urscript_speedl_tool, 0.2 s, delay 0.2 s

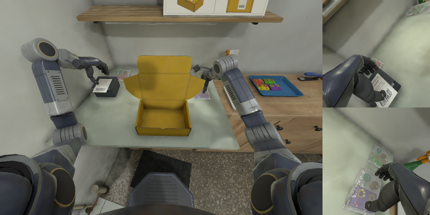R 252 459 526, 0 100 0, 11 0 99, 74, tips 15 2 124, 21 91 126, 4 91 125, -12 92 122, -28 93 108. L -303 362 480, 6 99 13, -44 14 -89, 57, tips 15 -11 124, 21 -83 125, 4 -83 125, -12 -84 122, -28 -86 109. Base. Camera 511, 0 79 62, 100 0 0

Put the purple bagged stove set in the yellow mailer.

speedl(in_tool([0.004, 0.017, 0.100, 0.00, 0.00, 0.00]), a=5) # right
rq_move(92) # right
set_thumb([0.000, 0.006, 0.000]) # right
set_index([0.000, -0.005, 0.000]) # right
set_middle([0.000, -0.008, 0.000]) # right
set_ring([0.000, 0.000, 0.000]) # right
set_little([0.000, 0.000, 0.000]) # right
speedl(in_tool([0.000, 0.000, 0.000, 0.00, 0.00, 0.00]), a=5) # left
rq_move(103) # left
set_thumb([0.000, 0.000, 0.000]) # left
set_index([0.000, 0.000, 0.000]) # left
set_middle([0.000, 0.000, 0.000]) # left
set_ring([0.000, 0.000, 0.000]) # left
set_little([0.000, 0.000, 0.000]) # left
set_base([0.000, 0.000, 0.00])
